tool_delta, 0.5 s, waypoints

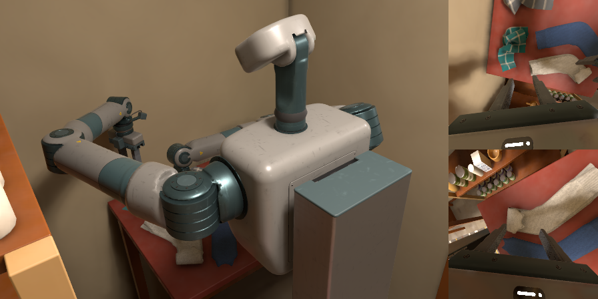R -186 891 1017, 1 97 -25, -5 25 97, 91. L -387 769 1200, 0 100 0, 83 0 -56, 52. Base. Camera 980, -4 50 86, 100 7 0

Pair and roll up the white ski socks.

R501451507472499500509 L499500500 B500500500
